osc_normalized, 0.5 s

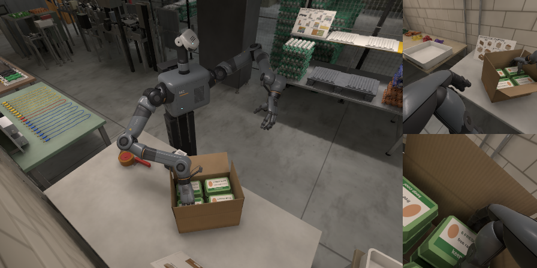R 590 -300 156, 5 -2 -100, 91 -41 5, 80, tips 17 -6 124, 27 90 125, 6 91 125, -16 90 121. L 478 228 410, -28 -47 -84, -94 32 14, 96, tips 17 13 122, 29 -105 124, 6 -107 125, -18 -107 121. Base. Camera 1086 -508 1154, -63 37 -68, 53 85 -4

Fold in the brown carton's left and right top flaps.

[-0.147, 0.214, 0.590, 0.096, 0.097, -0.005, -1.00, 0.000, -0.099, -0.036, 0.006, 0.108, -0.018, 0.000, 0.094, -0.006, -0.011, 0.109, -0.005, 0.000, 0.000, 0.000, 0.000, 0.000, 0.000, -1.00, 0.000, 0.000, 0.000, 0.000, 0.000, 0.000, 0.000, 0.000, 0.000, 0.000, 0.000, 0.000, 0.000, 0.000, 0.000]
